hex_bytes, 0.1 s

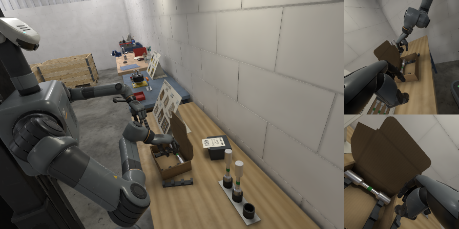R -83 596 708, 22 97 -6, 94 -20 28, 18, tips 17 29 124, 25 64 125, 6 64 125, -13 41 66. L -271 566 983, 4 98 -21, -76 17 63, 17, tips 16 -24 123, 26 -70 125, 6 -44 75, -13 -40 66. Base. Camera 1548, -6 48 88, 99 13 0

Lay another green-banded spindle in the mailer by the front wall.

72B7FA7FA935864818CFD800800800800800800800800800800800800800800800800800800D48800800800800800800800800800800800800800800800
